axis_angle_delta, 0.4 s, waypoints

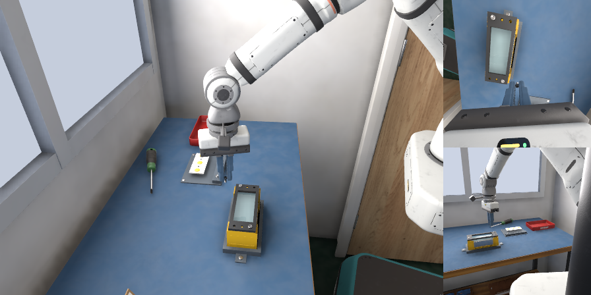R 580 310 909, -1 -1 -100, 85 53 -1, 8. Camera 318 852 1371, 38 -76 -54, -90 -43 -3

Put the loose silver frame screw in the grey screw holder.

position: 4.3 -6.6 -0.1; rotation: -0.01 -0.01 -1.00 54.5; gripper: 0.0
